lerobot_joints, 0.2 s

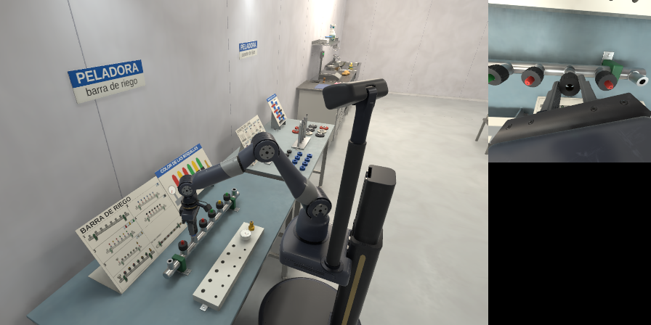R joints -32 44 66 0 69 -168, 515 288 131, 0 0 -100, -35 94 0, 36. Torso joints 505. Base. Camera -69 985 925, 38 -80 -47, -90 -43 -1
{"j1.pos": -32.2, "j2.pos": 44.3, "j3.pos": 66.5, "j4.pos": 0.1, "j5.pos": 69.0, "j6.pos": -168.2, "grip.pos": 33, "t1.pos": 505.4, "forward.pos": 0.0, "left.pos": 0.0, "turn_left.pos": 0.0}

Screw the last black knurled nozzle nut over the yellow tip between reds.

{"j1.pos": -32.1, "j2.pos": 45.2, "j3.pos": 67.3, "j4.pos": 0.1, "j5.pos": 67.2, "j6.pos": -168.3, "grip.pos": 24, "t1.pos": 505.5, "forward.pos": 0.0, "left.pos": 0.0, "turn_left.pos": 0.0}
